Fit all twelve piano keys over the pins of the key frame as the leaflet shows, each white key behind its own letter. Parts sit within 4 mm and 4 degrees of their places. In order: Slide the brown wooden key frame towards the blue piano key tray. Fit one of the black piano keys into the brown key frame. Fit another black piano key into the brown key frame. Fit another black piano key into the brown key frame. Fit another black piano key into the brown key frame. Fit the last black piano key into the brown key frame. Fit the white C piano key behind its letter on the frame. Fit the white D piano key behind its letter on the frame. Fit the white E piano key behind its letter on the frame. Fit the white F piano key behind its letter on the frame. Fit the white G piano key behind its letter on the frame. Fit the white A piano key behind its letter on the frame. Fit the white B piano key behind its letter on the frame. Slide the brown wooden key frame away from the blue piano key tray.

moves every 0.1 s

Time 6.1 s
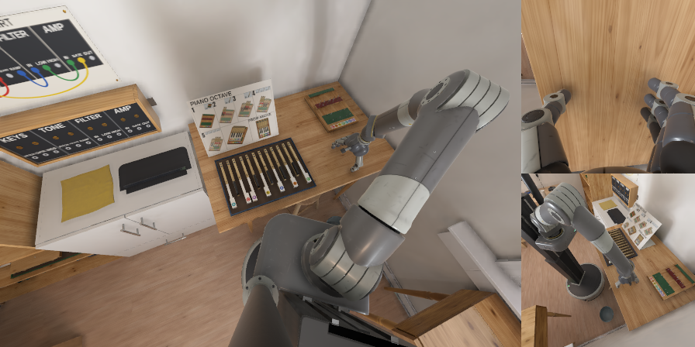C564 R616720381496599510464489593130t500423676i530576678m500576678r470575678e600569321

R500500477
R500500477
R500500477
R500500476
R500500476
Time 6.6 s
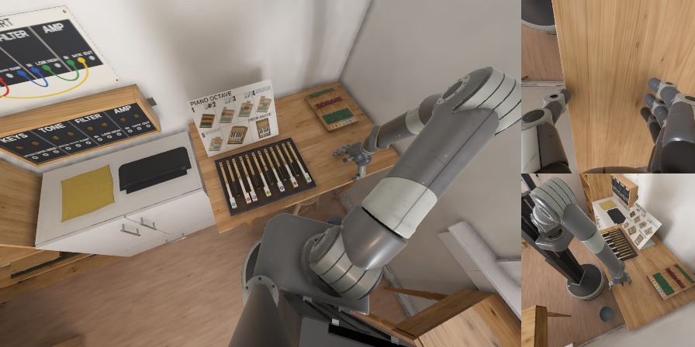C564 R616720368496599510464489593130t500423676i530576678m500576678r470575678e602565315

R500500479
R500500482
R500500487
R500500492
hold
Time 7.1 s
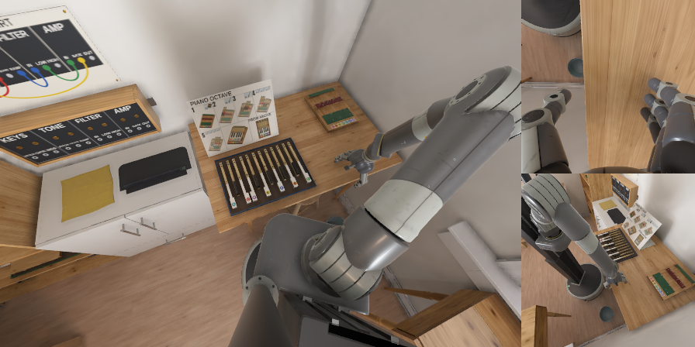C564 R616720359496599510464489592130t500423676i530576678m500576678r470575678e604562312

R500499500
R500493504
R500485506
R500476504
R499471501
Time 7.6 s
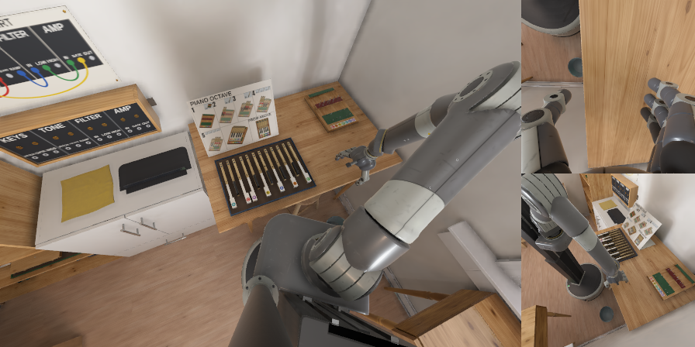C564 R616714361496599510464489593130t500423676i530576678m500576678r470575678e602558310

R500476500
R500486500
R500495501
hold
R500500500
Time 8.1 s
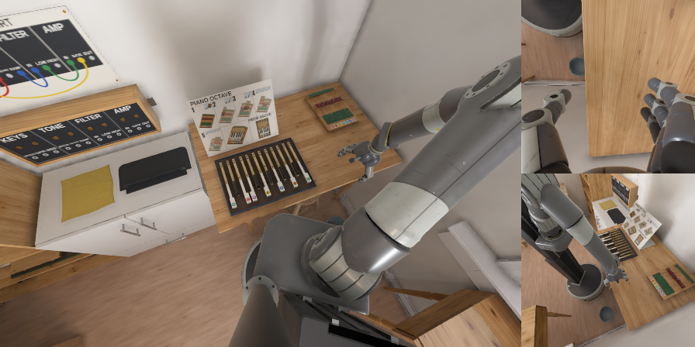C564 R616706361496599510464489593130t500423676i530576678m500576678r470575678e600553307

hold
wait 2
R497498500t500508500i500491500m500492500r500492500
R491495499t500512500i500488500m500488500r500488500
R477488498499501500500i500488500m500488500r500488500
R462480496t500507500i500488500m500488500r500488500
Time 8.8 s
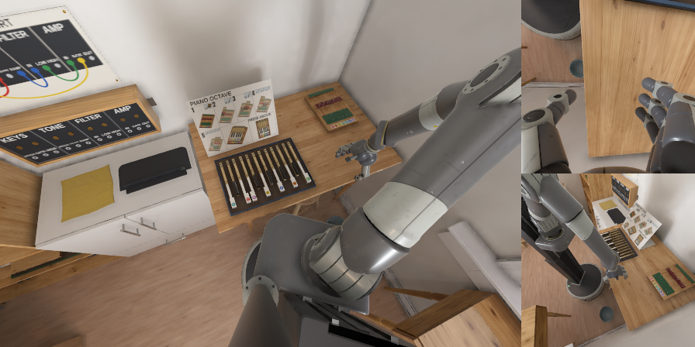C564 R608703360496599510465490593108t500433676i530564678m500564678r470564678e596550306

R448472495499502499500t500505500i500488500m500488500r500488500
R439468494498503499500t500505500i500488500m500488500r500488500
R435466493497503500500t500507500i500495500m500490500r500490500
R435466493497503500500t500509500i500495500m500495500r500495500
R436466494498503500500t500510500i500496500m500496500r500497500
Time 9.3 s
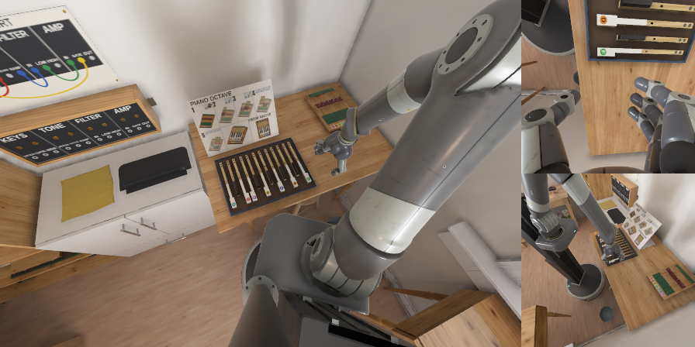C564 R575685357498600507469493595086t500441676i530552678m500550678r470550678e571533301

R435467493498503500500t500510500m500498500
R435471493497502500500t500503500i500497500m500496500r500496500
R435477494497502500500t500502500i500499500m500499500r500499500
R435486494497503500500t500504500i500497500m500498500r500498500
R435493494497503500500t500511499i500494499m500496499r500495499
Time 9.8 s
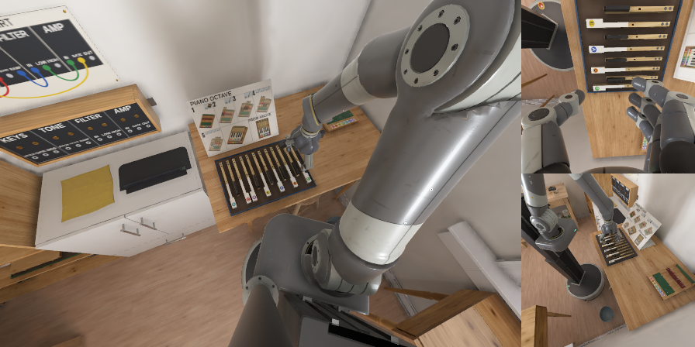C564 R539672354500600503475497597076t500448676i530548678m500547678r470547678e550525292

R435497494498502501500t500502500i500499500m500500499r500500499
R437499494498502501500i500502500m500502500r500502500
R446500494498502500500
R456501496499502500500t500498500
R472501498
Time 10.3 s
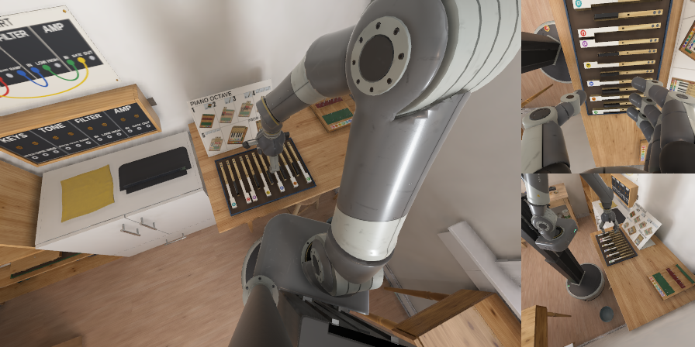C564 R510672351501600500479500598075t500450676i530548678m500548678r470548678e539526294

R487500499
R496499499499500501500
hold
hold
hold
B500500499
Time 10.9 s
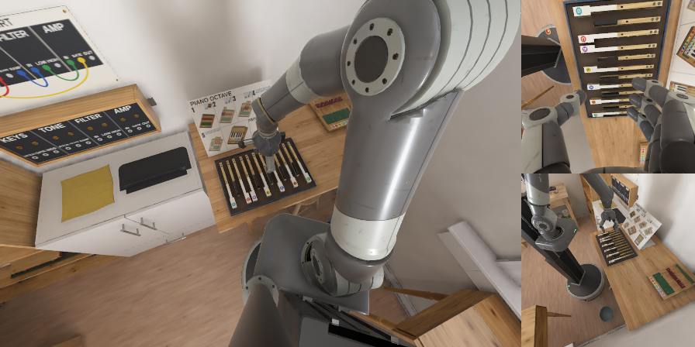C564 R508672351500600500479500598076t500449676i530548678m500548678r470548678e538527295

B500500494
B500500487
B500500480
B500500474
R501500500 B500500468
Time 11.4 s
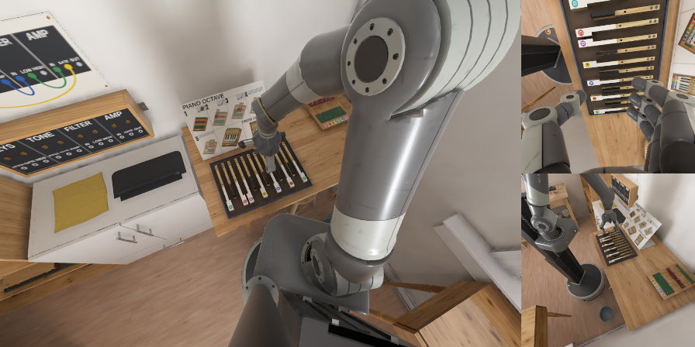C564 R508672351500600500479500598076t500449676i530548678m500548678r470548678e537527295

B500500463
R501500500 B500500457
R501500500 B500500451
B500500445
B500500441
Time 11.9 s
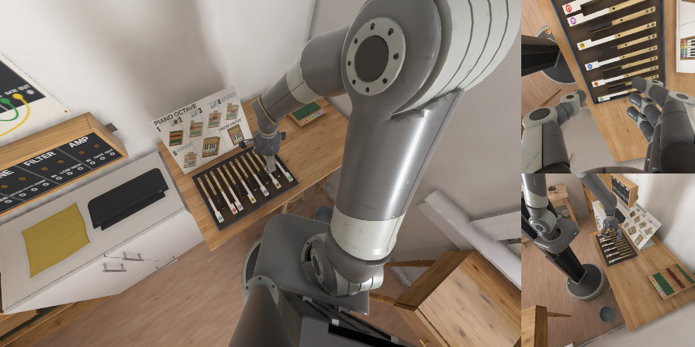C564 R508672351500600500479500598076t500449676i530548678m500548678r470548678e538527295

B500500436
R501500500 B500500432
B500500428
B500500426
R500500500500501500500 B500500423
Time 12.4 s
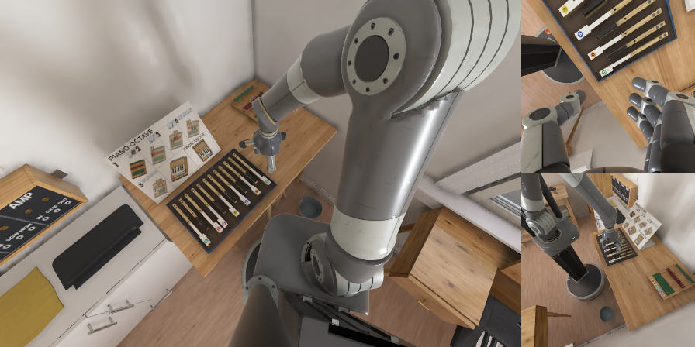C564 R508672351500600500479500598076t500449676i530548678m500548678r470548678e538527295

B500500420
B500500418
B500500417
B500500416
B500500416
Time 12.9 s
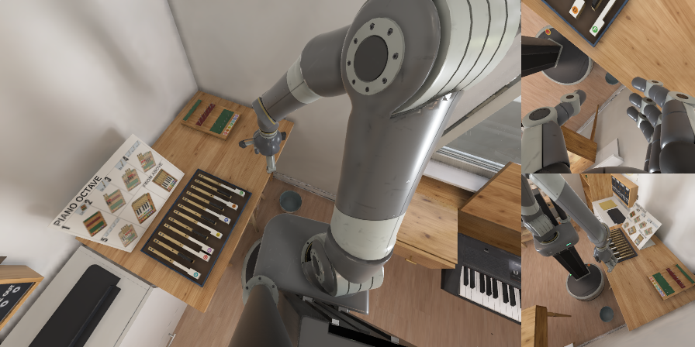C564 R508672351500600500479500598076t500449676i530548678m500548678r470548678e538527295

B500500416
B500500417
B500500418
B500500419
B500500421
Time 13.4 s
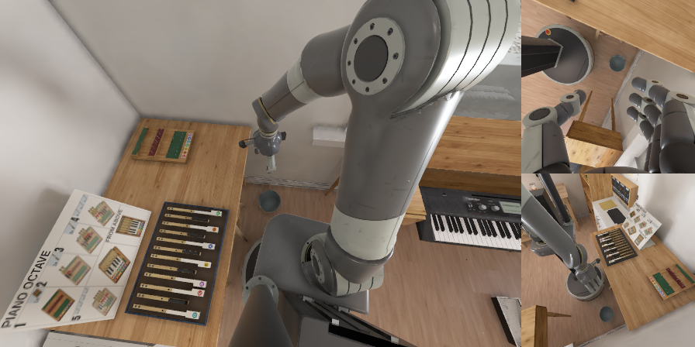C564 R508672351500600500479500598076t500449676i530548678m500548678r470548678e538527295

B500500425
B500500428
B500500432
B500500436
B500500440
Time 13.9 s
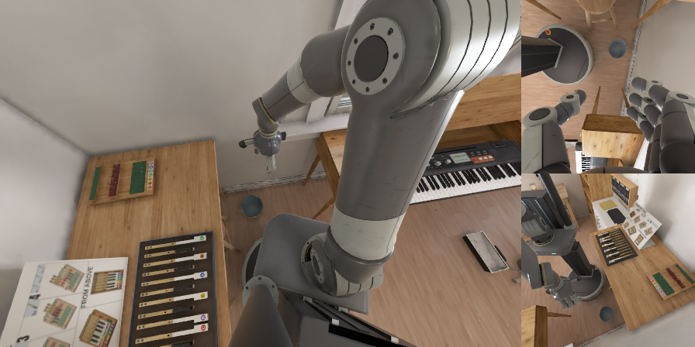C564 R508672351500600500479500598076t500449676i530548678m500548678r470548678e538527295

B500500445
B500500450
B500500455
B500500461
B500500467
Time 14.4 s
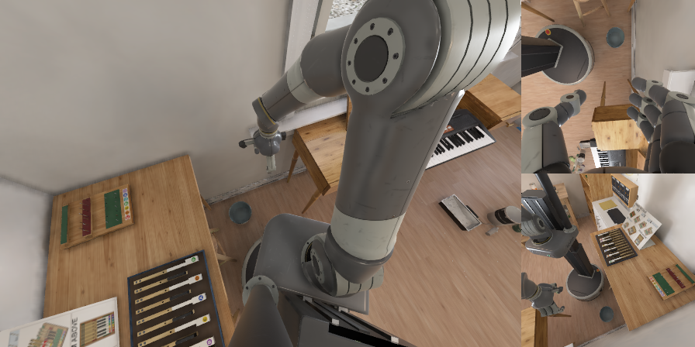C564 R508672351500600500479500598076t500449676i530548678m500548678r470548678e538527295

R499500499 B500500474
B500500480
B500500486
R499500500501499500500 B500500493
B501500500
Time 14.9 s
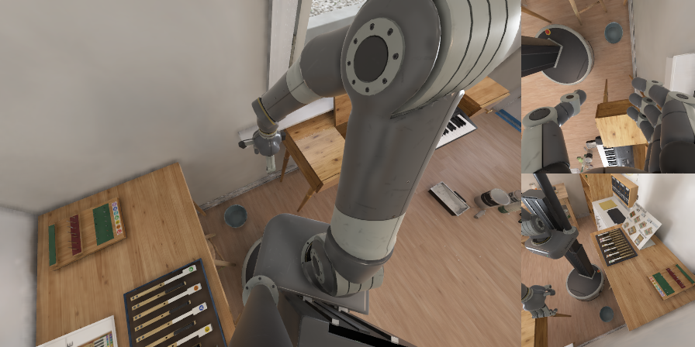C564 R508672351500600500479500598076t500449676i530548678m500548678r470548678e537527295

R500499500500500500500 B502500508
B504500516
R500500500 B506500525
B508500533
B510500540
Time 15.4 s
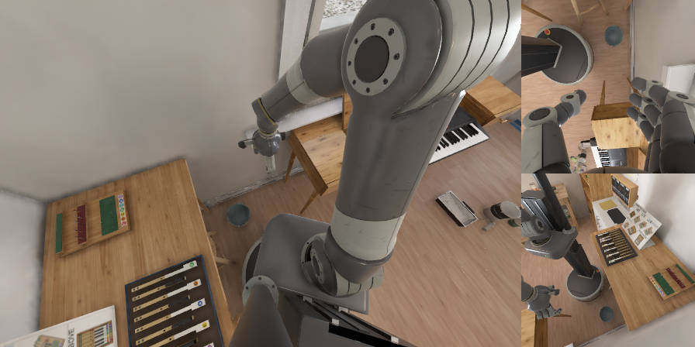C564 R508672351500600500479500598076t500449676i530548678m500548678r470548678e537527295

R499500499 B513501547
B515501554
B516501559
B517501564
B518501569
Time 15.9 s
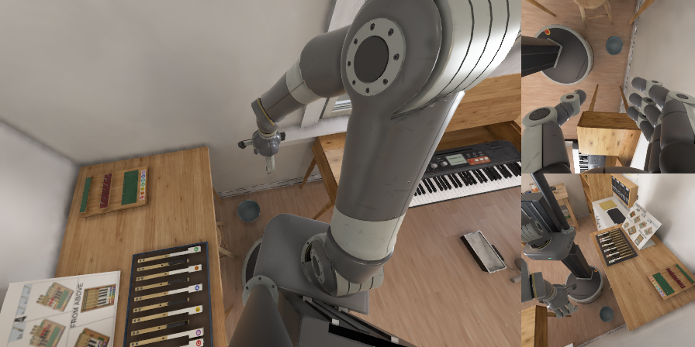C564 R508672351500600500479500598076t500449676i530548678m500548678r470548678e537527295

B519501574
B520502577
R499500500 B521502579
B521502579
B522502581
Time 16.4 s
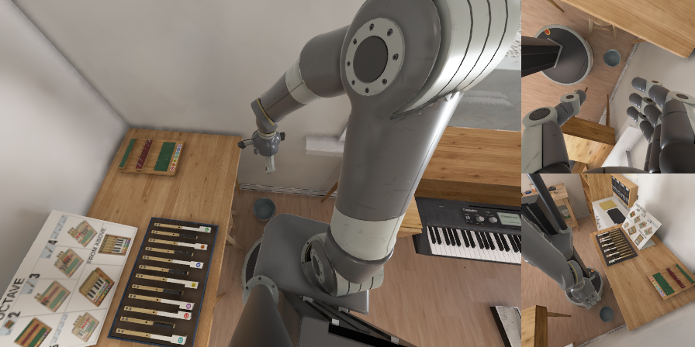C564 R507672351500600500479500598076t500449676i530548678m500548678r470548678e537527295

B522502581
B521502580
B520502578
B520502575
B519502572
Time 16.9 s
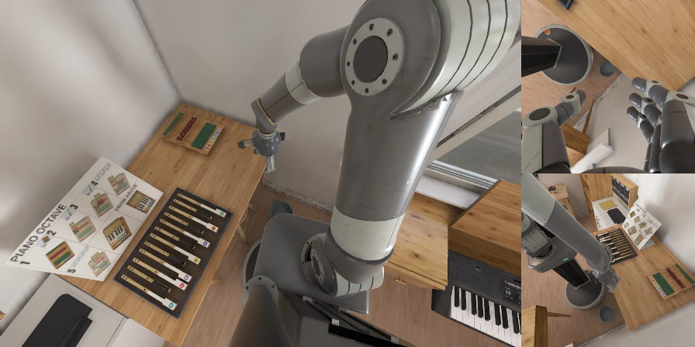C564 R508672351500600500479500598076t500449676i530548678m500548678r470548678e537527295

B518502567
B517501563
B515501557
R501500500 B513501552
B512501546
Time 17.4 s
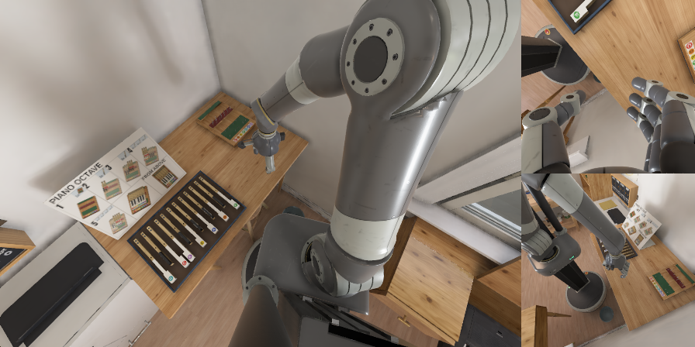C564 R508672351500600500479500598076t500449676i530548678m500548678r470548678e537527295

B510501538
B508501530
R501500500 B506501523
B503501515
R501500500 B501501507
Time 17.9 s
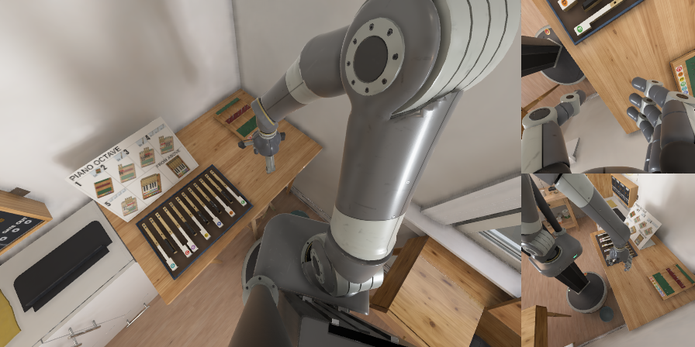C564 R508672351500600500479500598076t500449676i530548678m500548678r470548678e537527295

B500501508
R501499500 B500501518
B500501532
R498500499 B500501544
B500501554
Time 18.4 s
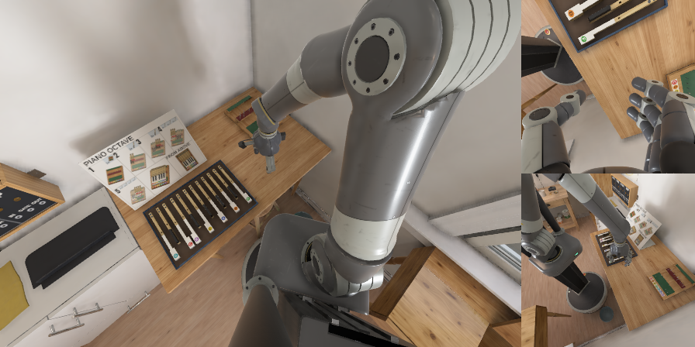C564 R508672351500600500479500598076t500449676i530548678m500548678r470548678e537527295

B500501563
B500501569
B500501573
B499501575
B499501574
